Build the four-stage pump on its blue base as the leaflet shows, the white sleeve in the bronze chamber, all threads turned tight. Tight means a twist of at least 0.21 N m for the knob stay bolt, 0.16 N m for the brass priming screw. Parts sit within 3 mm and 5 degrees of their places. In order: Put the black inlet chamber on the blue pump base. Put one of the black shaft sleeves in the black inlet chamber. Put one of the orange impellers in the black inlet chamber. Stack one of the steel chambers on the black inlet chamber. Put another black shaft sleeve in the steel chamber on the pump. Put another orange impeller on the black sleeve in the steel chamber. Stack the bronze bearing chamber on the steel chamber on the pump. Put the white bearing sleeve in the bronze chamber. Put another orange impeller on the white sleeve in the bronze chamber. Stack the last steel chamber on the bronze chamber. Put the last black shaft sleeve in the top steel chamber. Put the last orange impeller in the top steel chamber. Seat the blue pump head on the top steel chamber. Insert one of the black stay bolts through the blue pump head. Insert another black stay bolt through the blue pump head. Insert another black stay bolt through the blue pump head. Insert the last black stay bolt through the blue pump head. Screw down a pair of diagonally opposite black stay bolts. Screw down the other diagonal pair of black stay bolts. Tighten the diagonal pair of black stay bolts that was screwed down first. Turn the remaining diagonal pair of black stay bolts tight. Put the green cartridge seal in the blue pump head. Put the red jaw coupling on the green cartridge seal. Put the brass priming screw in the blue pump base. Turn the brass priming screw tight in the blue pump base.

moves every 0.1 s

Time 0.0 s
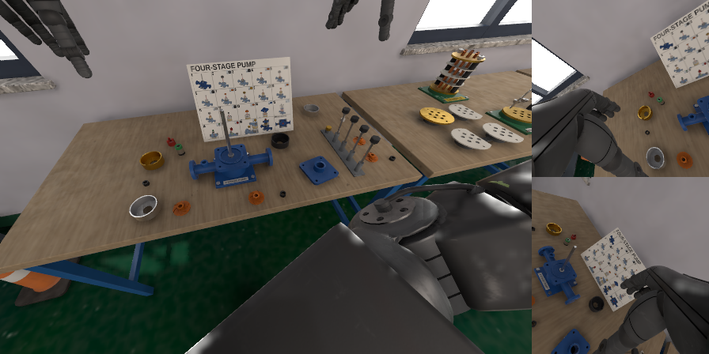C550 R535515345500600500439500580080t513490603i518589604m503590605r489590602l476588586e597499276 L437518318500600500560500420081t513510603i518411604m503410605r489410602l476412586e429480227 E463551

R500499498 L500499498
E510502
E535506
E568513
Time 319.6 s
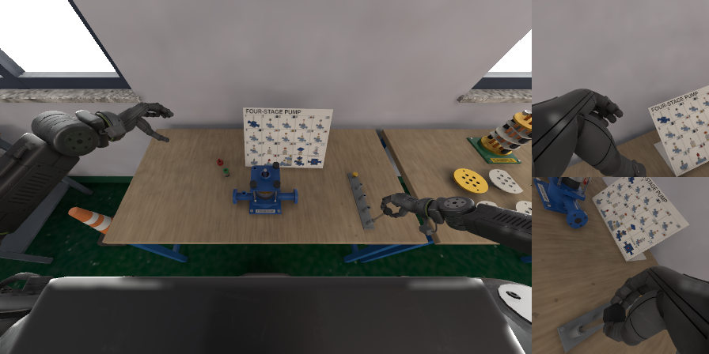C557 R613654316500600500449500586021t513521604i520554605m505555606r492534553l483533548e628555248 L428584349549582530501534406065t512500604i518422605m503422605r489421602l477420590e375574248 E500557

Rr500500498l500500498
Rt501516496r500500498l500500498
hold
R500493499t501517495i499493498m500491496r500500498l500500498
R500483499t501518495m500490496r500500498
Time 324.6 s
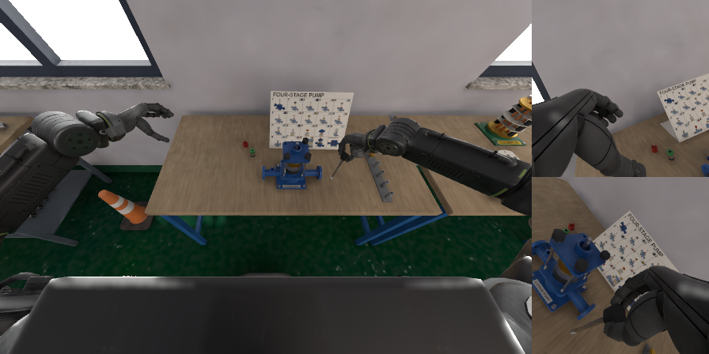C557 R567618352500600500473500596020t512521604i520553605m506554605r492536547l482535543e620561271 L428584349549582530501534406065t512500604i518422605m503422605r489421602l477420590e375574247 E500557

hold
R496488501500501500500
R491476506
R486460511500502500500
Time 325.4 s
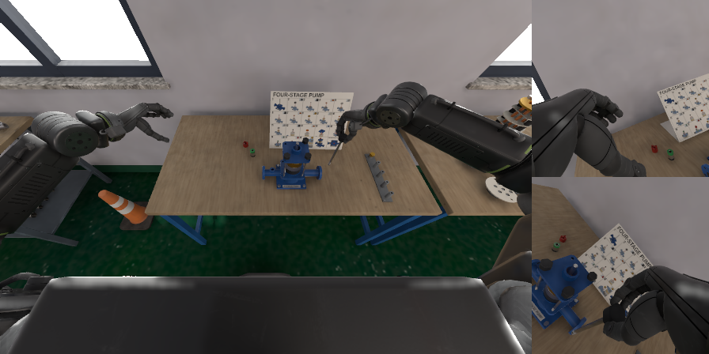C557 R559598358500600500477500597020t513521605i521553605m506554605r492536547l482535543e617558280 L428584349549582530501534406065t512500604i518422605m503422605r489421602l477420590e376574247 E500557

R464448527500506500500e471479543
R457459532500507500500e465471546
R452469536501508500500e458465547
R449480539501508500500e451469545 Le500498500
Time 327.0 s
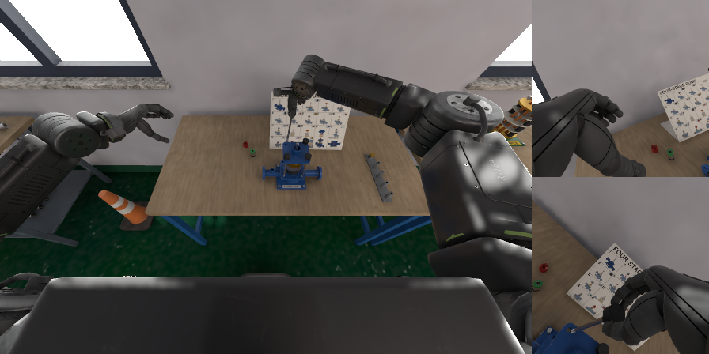C557 R522601388500600500499500600020t514521605i520554605m506554605r492536547l482535543e578551312 L428585349549581530501534406065t512500604i518422605m503422605r489421602l477420590e376574247 E500557

hold
Rt500522493
hold
R503499498
hold
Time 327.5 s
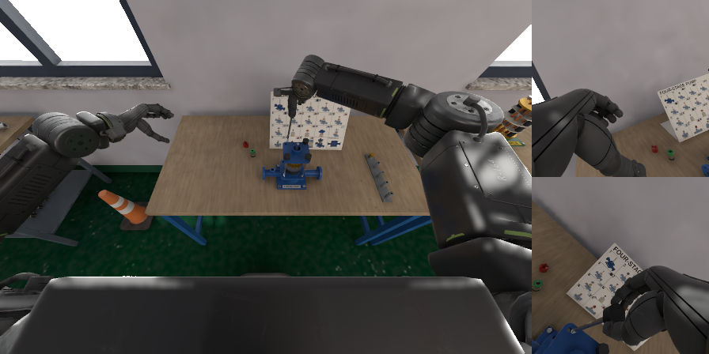C557 R522601387500600500499500600020t513521605i520554605m506554605r492536547l482535543e578551312 L428585349549581530501534406065t512500604i518422605m503422605r489421602l477420590e376574247 E500557

hold
hold
R498504502499500499500
R495508505
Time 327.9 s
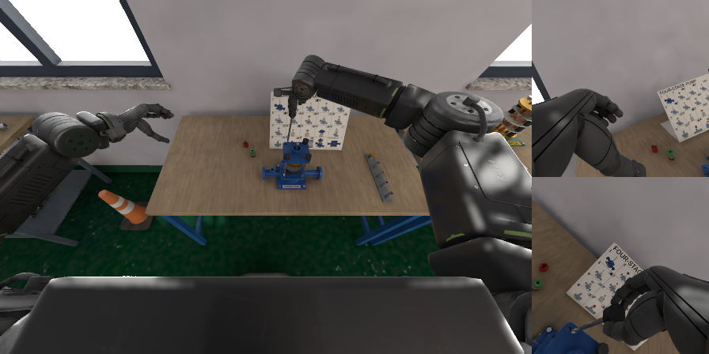C557 R521601388501600499499501600020t513521605i520554605m506554605r492536547l482535543e578551312 L428585349549582530501534406065t512500604i518422605m503422605r489421602l477420590e376574247 E500557

R494511504499500499500
R496511502
R499510500
R501508499
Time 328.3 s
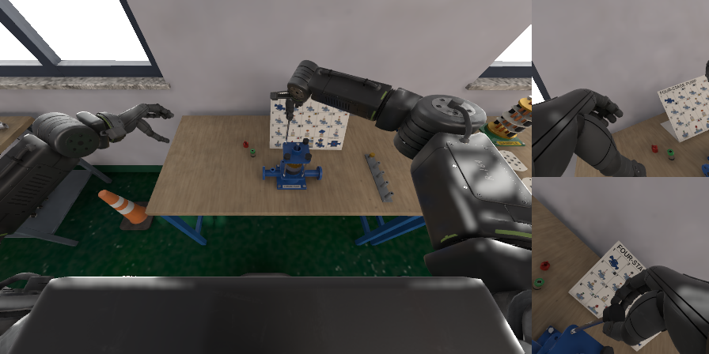C557 R520605389501600499499502600020t513521605i520554605m506554605r492536547l482535543e574553312 L429585349550581530501534406065t512500604i518422605m503422605r489421602l477420590e376574247 E500557

hold
hold
hold
hold
R501511498
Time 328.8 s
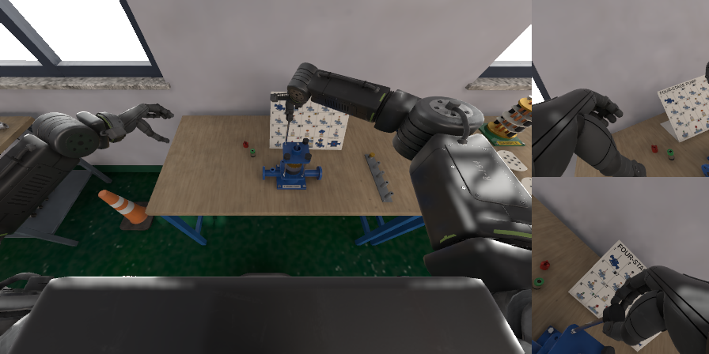C557 R520606389501600499499501600020t513521605i520554605m506554605r492536547l482535543e574554313 L428585349549581530501534406065t512500604i518422605m503422605r489421602l477420590e376574247 E500557

R501522498
R501534498e493515501
R501539499
R500542499
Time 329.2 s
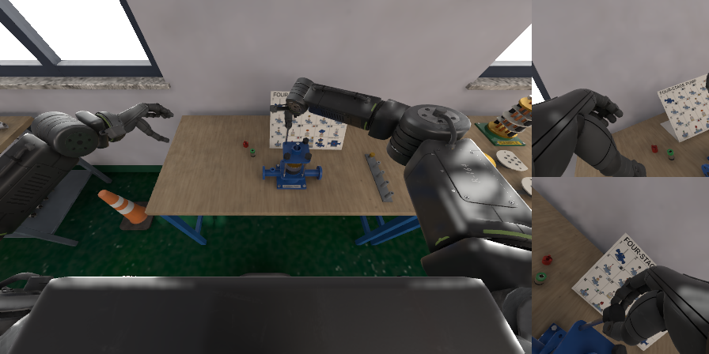C557 R520617389501600499499501600020t513521605i520554605m506554605r492536547l482535543e573558313 L428584349549582530501534406065t512500604i518422605m503422605r489421602l477420590e376574247 E500557

R500542499
R501539498
R501532498t499521493i499493498
R501520498
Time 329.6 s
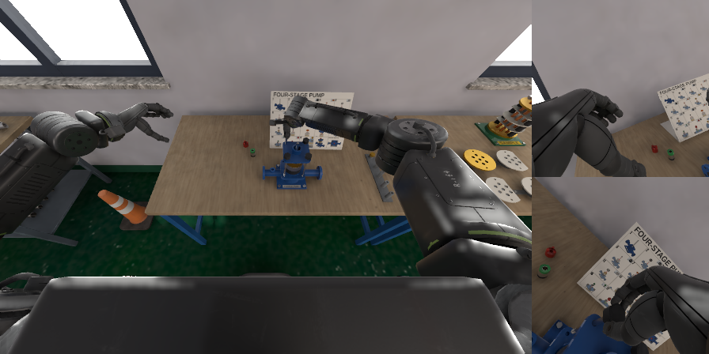C557 R520630389501600498499502600020t513521605i520554605m506554605r492536547l482535543e570565312 L428584349549581530501534406065t512500604i518422605m503422605r489421602l477420590e376574247 E500557

R501510498
hold
hold
hold
R501504498
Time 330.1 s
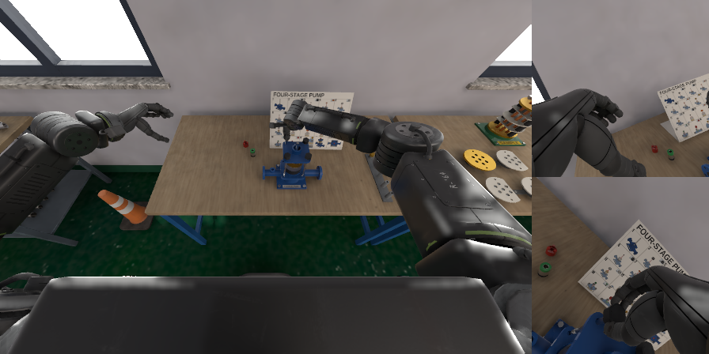C557 R520631389501600499499501600020t512521604i520554605m506554605r492536547l482535543e569566312 L428584349549581530501534406065t512500604i518422605m503422605r489421602l477420590e376574247 E500557

R501508498
R501511498
R501511499t502521494
R501509499
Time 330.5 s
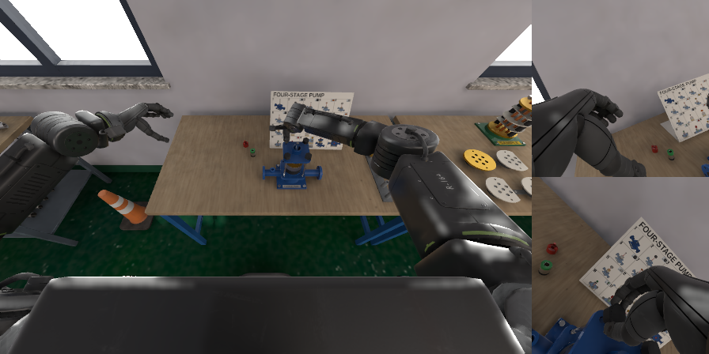C557 R520635389501600499499501600020t512521604i520554605m506554605r492536547l482535543e568568311 L428584349549581530501534406065t512500604i518422605m503422605r489421602l477420590e376574247 E500557

R501507498
R501506498
R501505498
R501504499
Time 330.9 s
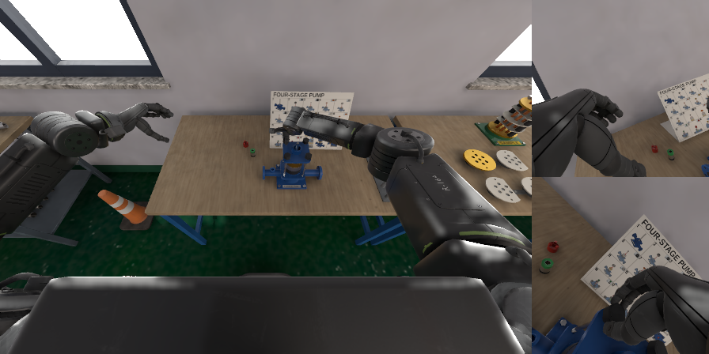C557 R520637389501600499499501600020t513521605i520554605m506554605r492536547l482535543e567570311 L428584349549581530501534406065t512500604i518422605m503422605r489421602l477420590e376574247 E500557

hold
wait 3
Rt500511497i499496499m499493497
Rt500501500i500500501m500499500
Rt500499500i500501500m500501500
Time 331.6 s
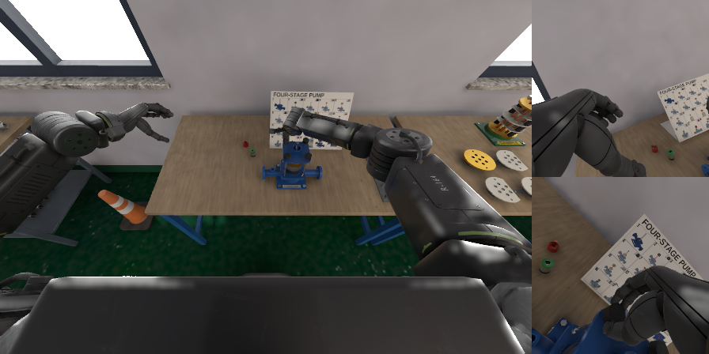C557 R520638389501600499499501600022t513520605i520555605m505555605r492536547l482535543e567570311 L428584349549581530501534406065t512500604i518422605m503422605r489421602l477420590e376574247 E500557

Rt500498500i500502500m501502500
Rt500498500i500502499m500502500
Rt500498500i500503500m500503500
Rt500496500i500506500m500506500r500498502l500498502
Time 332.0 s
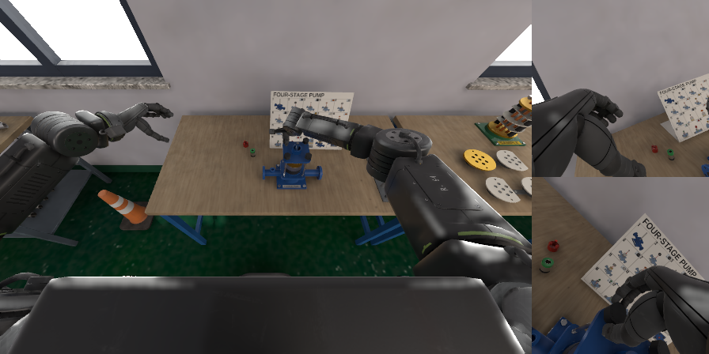C557 R520638389501600499499501600026t513518605i520557605m506558605r492536547l482535543e567570311 L428584349549581530501534406065t512500604i518422605m503422605r489421602l477420590e376574247 E500557

Rt500497500m500505500r500499503l501498503
Rt500498500r500498506l500498505
hold
R502494498r500500503l500499503e500494502
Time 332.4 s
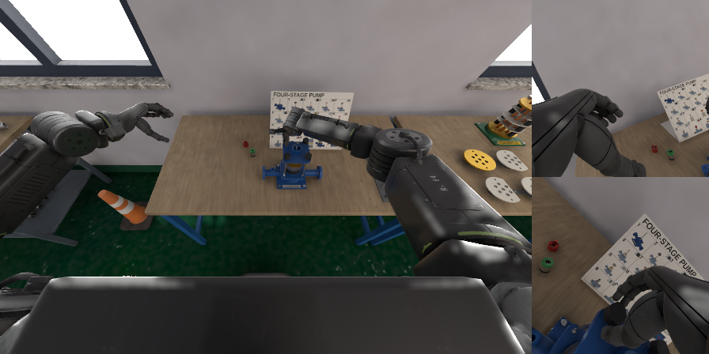C557 R520638389501600499499501600034t513515605i520562605m506562605r492534552l482533547e567570311 L428584349549581530501534406065t512500604i518422605m503422605r489421602l477420590e376574247 E500557

R501486498t500501500r500500502l501500501
R501478498r500500502l501500501
R501473498l500500501
R501468499
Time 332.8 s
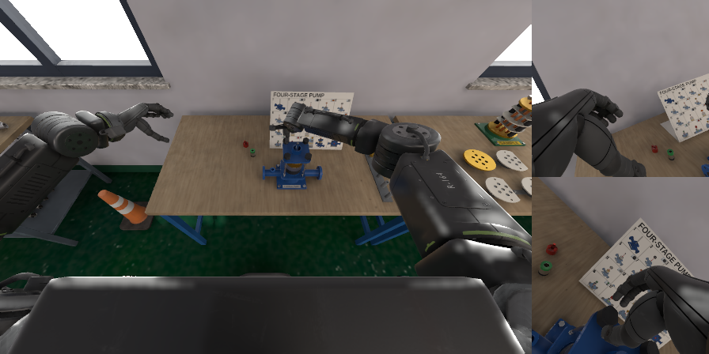C557 R520632389501600499499501600033t513516605i520562605m506562605r492534555l482533549e569566312 L428584349550581530501534406065t512500604i518422605m503422605r489421602l477420590e376574247 E500557

R501465499r500500501l500500501
R501464499
R500468499
R501476499
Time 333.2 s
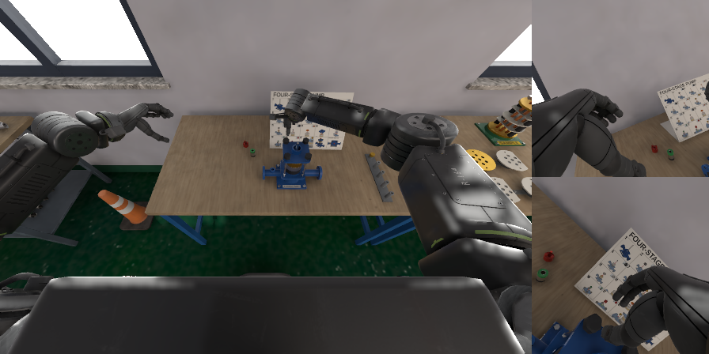C557 R520621389501600499499501600033t513516605i520562605m506562605r492534555l482533550e572561312 L428584349550581530501534406065t512500604i518422605m503422605r489421602l477420590e376574247 E500557

hold
hold
hold
hold
hold
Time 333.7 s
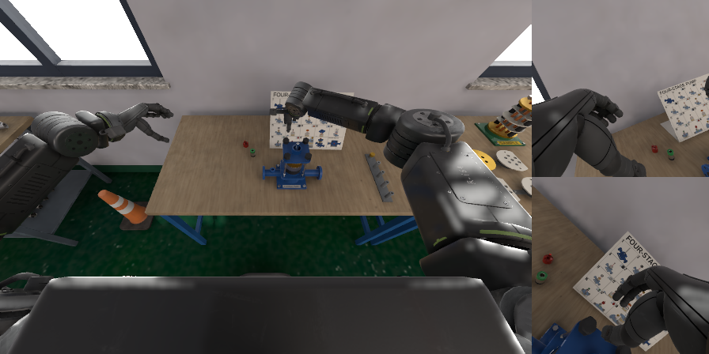C557 R520618389501600499499501600033t513516605i520562605m506562605r492534556l482533550e572560312 L428584349549581530501534406065t512500604i518422605m503422605r489421602l477420590e376574247 E500557

Lt500501500i500498500m500499500r500501500
Lt500504500i501495500m501496500r500514498l501507502
Lt500508500i502491500m501492500r501537483l503528500
Lt501509499i502491499m502490500r502541466l506546483
Lr502529458l504540463
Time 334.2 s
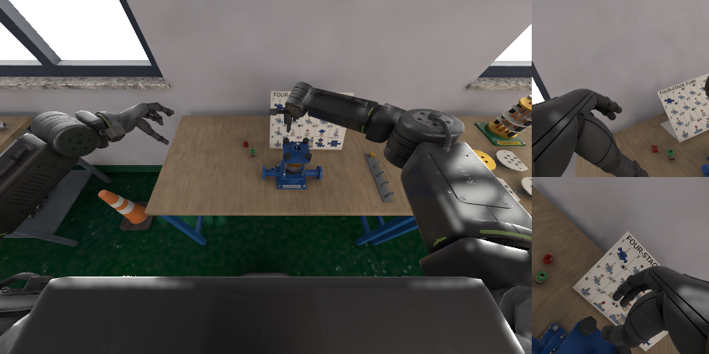C557 R520618389501600499499501600033t513516605i520562605m506562605r492534556l482533550e572560312 L428584349549581530501534406081t512507604i519413605m504415606r490455587l480448590e376574247 E500557

Li501498499l502519462
Lm500498500l500502475
Lt500501500l500499493
R501499497500499500500t500499500i500501500m500501500 Lr500500498l501500498
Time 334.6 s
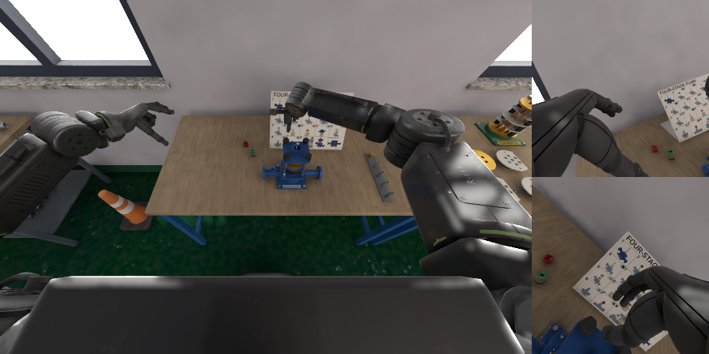C557 R520618389501600499499501600033t513516605i520562605m506562605r492534556l482533550e572560312 L428584349549581530501534406081t513510603i520414605m505410606r492466557l482467552e376574247 E500557

R500499488500495500500e508498498 Ll500500498
R499499476500489501500e519496495 Ll500500498
R497499463500483501500 Ll500500499
R497499455500480501500
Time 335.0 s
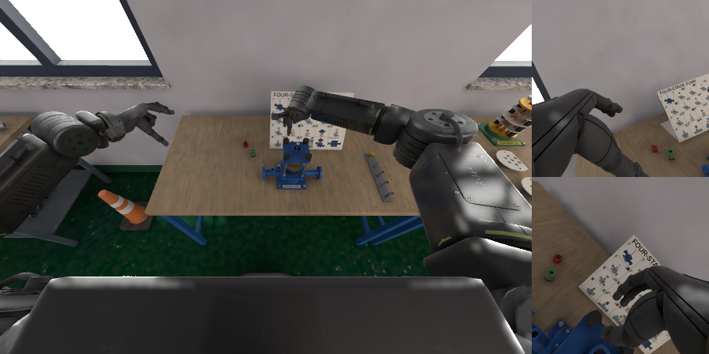C557 R519618383501600499489501599035t513516605i520563605m506563605r492534556l482533550e578559311 L429585349550581530501534406081t513511603i520414605m505410606r492466556l482468550e376574247 E500557

R496500450500478500500
R495500449499477500500
R495500449499476500500e528497486
R495500449499476501500e526496486
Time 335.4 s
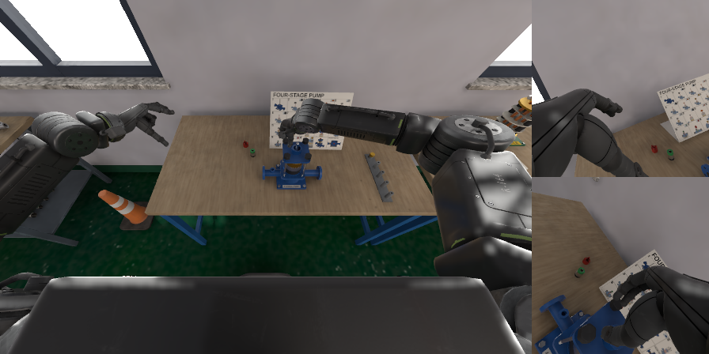C557 R517618367502600500464501593035t513516605i520563605m506563605r492534556l482533550e588559306 L428585349550581530501534406081t513511603i520414605m505410606r492466556l482468550e376574247 E500557

R495500449499476501500e524496486
R495500449499477501500e522497486
R495500449499477501500e519498487
R495500449499477501500e517497488
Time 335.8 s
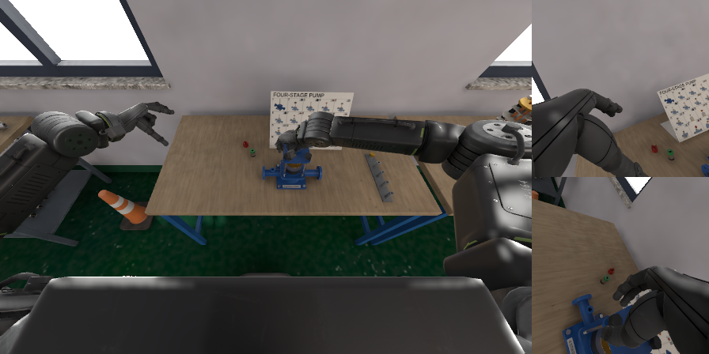C557 R515618351501600500440500580035t513516605i520563605m506563605r492534556l482533550e597557302 L428584349550581530501534406081t513511603i520414605m505410606r492466556l482468550e376574247 E500557

R495500449499476500500e515496489
R495500450499476500500e513496490
R495500449499476500500e513496490
R495501451499477500500e512497491
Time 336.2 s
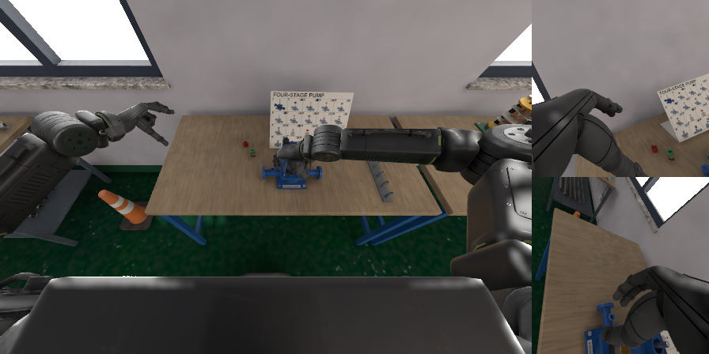C557 R514618335501600500421501562035t513516605i520563605m506563605r492534556l482533550e602556298 L428584349550581530501534406081t513511603i520414605m505410606r492466556l482468550e376574247 E500557

R496500456499480501500e508497493
R497500464499483501500
R498500476
hold
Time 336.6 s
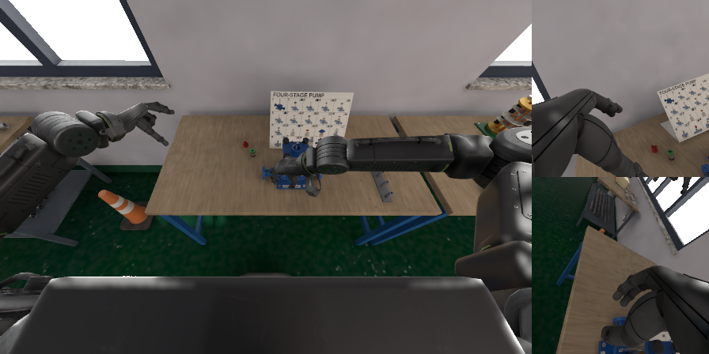C557 R513618322500600500410500544035t513516605i520563605m506563605r492534556l482533550e604555296 L428584349549581530501534406081t513511603i520414605m505410606r492466556l482468550e376574247 E500557

R500500495500498500500
hold
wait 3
R500499499
R499499499
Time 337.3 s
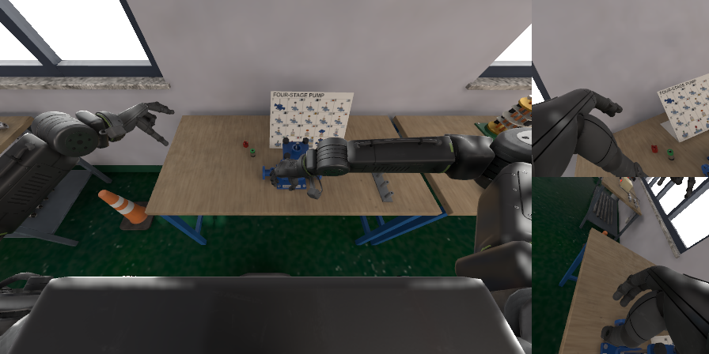C557 R512618321500600500410500543035t513516605i520563605m506563605r492534556l482533550e604555296 L428584349549581530501534406081t513511603i520414605m505410606r492466556l482468550e376574247 E500557

hold
hold
hold
hold
B502499500
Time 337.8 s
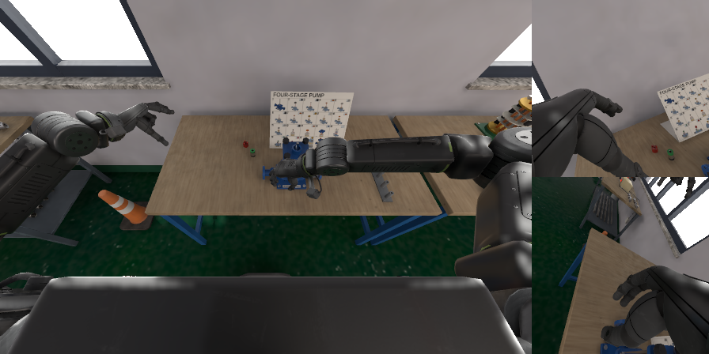C557 R512618321500600500410500543035t513516605i520563605m506563605r492534556l482533550e604555296 L428584349549581530501534406081t513511603i520414605m505410606r492466556l482468550e376574247 E500557

B508496500
B517492500
B527487500
B536483500
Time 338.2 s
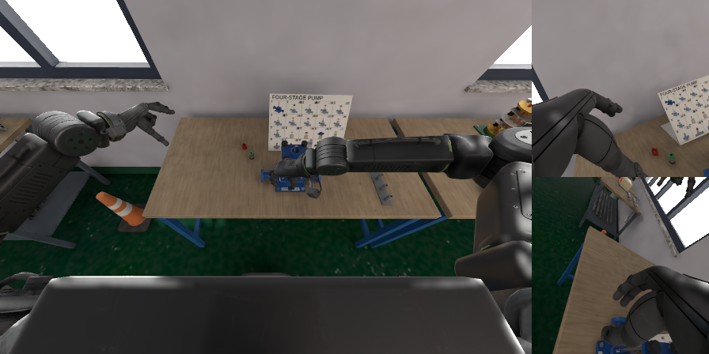C557 R513618322501600501410500543035t513516605i520563605m506563605r492534556l482533550e605556298 L429584350550581531501534406081t513511603i520414605m505410606r492466556l482468550e377574250 E500557

B543480500
B548477500
B553475500
B556474500
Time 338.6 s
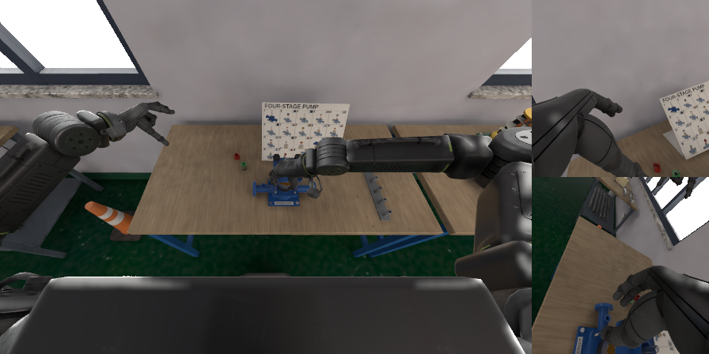C557 R512618322500600500410500543035t513516605i520563605m506563605r492534556l482533550e604555296 L428585349550581530501534406081t513511603i520414605m505410606r492466556l482468550e376574248 E500557

B556473500
B555473500
B553475499
B550477499
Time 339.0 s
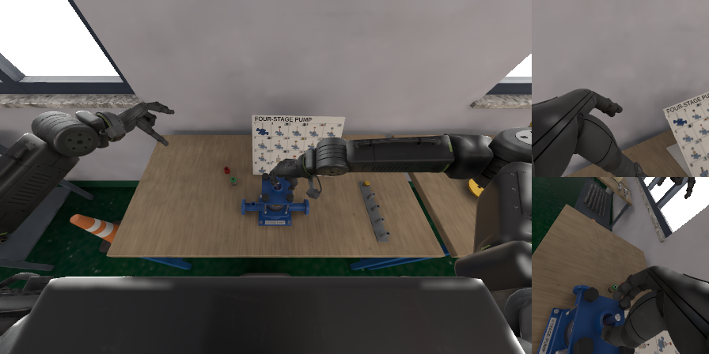C557 R512618321500600500410500543035t513516605i520563605m506563605r492534556l482533550e604555295 L428584349549582530501534406081t513511603i520414605m505410606r492466556l482468550e375574247 E500557

B544479500
B537482500
B529487500
B520491500
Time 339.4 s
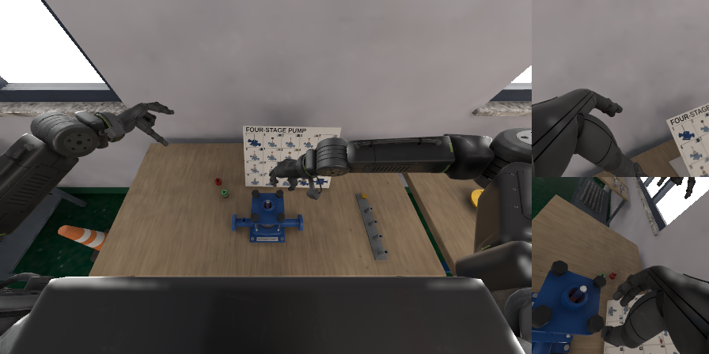C557 R512618321500600500410500543035t513516605i520563605m506563605r492534556l482533550e603555294 L428585348549582530501534406081t513511603i520414605m505410606r492466556l482468550e375573245 E500557

B510495500
hold
hold
hold
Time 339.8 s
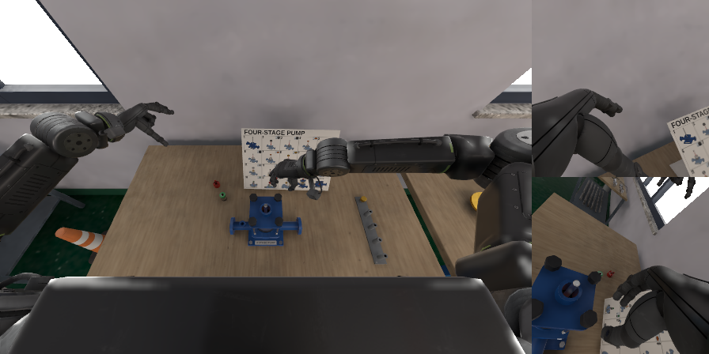C557 R512618321500600500410500543035t513516605i520563605m506563605r492534556l482533550e604555296 L428584348549582530501534406081t513511603i520414605m505410606r492466556l482468550e375574247 E500557

hold
hold
hold
hold
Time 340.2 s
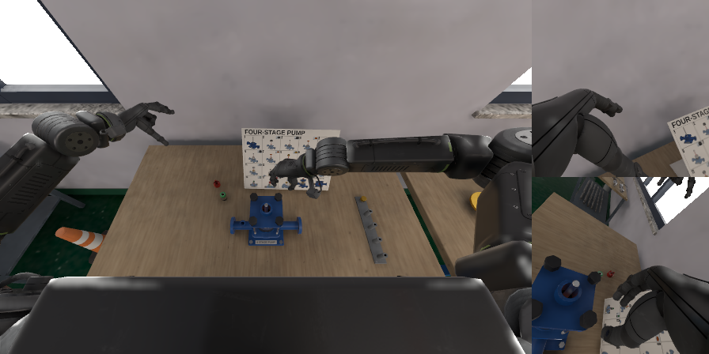C557 R512618321500600500410500543035t513516605i520563605m506563605r492534556l482533550e604555296 L428585349549582530501534406081t513511603i520414605m505410606r492466556l482468550e376574247 E500557

hold
hold
hold
hold
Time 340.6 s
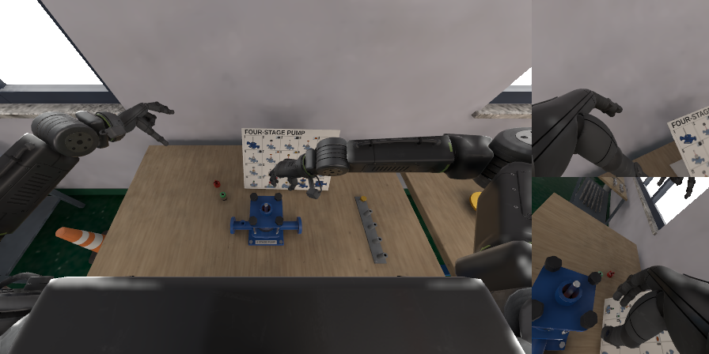C557 R512618322500600500410500543035t513516605i520563605m506563605r492534556l482533550e604555296 L428584349549581530501534406081t513511603i520414605m505410606r492466556l482468550e376574247 E500557

R501500498500499500500 L502501499i500499500m500501500
R500503490500496500500 L510505495499503503500t500494501i500504500m500506500
R498507480500491500500 L520512489499505506500t500489501i500510500m500512500
R497511470500486500500 L533520483498509509500t500488501i500510500m500511500
